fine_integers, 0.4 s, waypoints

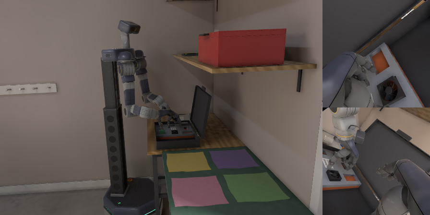R 354 -302 202, 29 44 -85, 47 70 53, 96, tips 15 -12 123, 21 106 124, 4 106 125, -13 107 122, -28 104 102. L 396 -76 92, 0 0 -100, -98 -19 0, 49, tips 15 -3 124, 15 -91 125, 6 -44 74, -10 -40 65, -22 -40 59. Base. Camera 544 -1938 721, -13 96 -25, 99 12 -4
35428,-30247,20230,8342,27517,7921,9600,1494,-1204,12306,2111,10566,12424,396,10634,12532,-1254,10670,12162,-2814,10437,10222,39589,-7639,9202,24180,-20020,-41,4944,1499,-289,12426,1486,-9103,12531,638,-4363,7412,-985,-4014,6549,-2192,-3967,5894,0,0,0

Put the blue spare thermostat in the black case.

35423,-30231,20239,8344,27522,7900,9600,1492,-1200,12307,2112,10562,12425,393,10631,12533,-1256,10666,12164,-2815,10434,10224,39121,6841,13107,24529,-19747,56,4934,1500,-286,12418,1490,-9131,12529,639,-4365,7424,-985,-4039,6606,-2129,-3863,5943,-1,-1,3
